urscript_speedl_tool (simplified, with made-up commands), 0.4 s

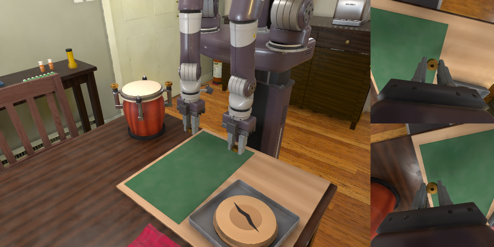R 7 525 845, 0 100 -1, 75 -1 -66, 28. L 155 523 717, 0 100 0, 75 0 -67, 28. Base. Camera 597, -1 51 86, 100 3 0

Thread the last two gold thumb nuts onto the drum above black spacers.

right: speedl(in_tool([0.011, -0.072, -0.233, 0.00, -0.02, -0.92]), a=5)
right: rq_move(202)
left: speedl(in_tool([-0.037, -0.052, -0.223, 0.00, 0.00, 0.00]), a=5)
left: rq_move(201)
set_base([0.000, 0.000, 0.000])
